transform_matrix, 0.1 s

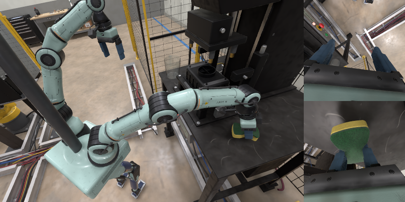R 323 -714 48, 10 -30 -95, 98 19 4, 40. L 292 -56 342, 0 0 -100, 0 100 0, 94. Camera -156 -587 628, 57 45 -69, 50 -85 -14
right matrix: -0.168 0.981 0.096 0.323 0.935 0.190 -0.300 -0.714 -0.313 0.039 -0.949 0.048; gripper: 0.040
left matrix: -1.000 -0.001 0.000 0.292 -0.001 1.000 -0.002 -0.056 0.000 -0.002 -1.000 0.342; gripper: 0.094

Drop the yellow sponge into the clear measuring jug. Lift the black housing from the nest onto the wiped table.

right matrix: -0.168 0.981 0.096 0.322 0.934 0.190 -0.301 -0.714 -0.314 0.039 -0.949 0.055; gripper: 0.038
left matrix: -1.000 -0.001 -0.001 0.292 -0.001 1.000 -0.001 -0.057 0.001 -0.001 -1.000 0.342
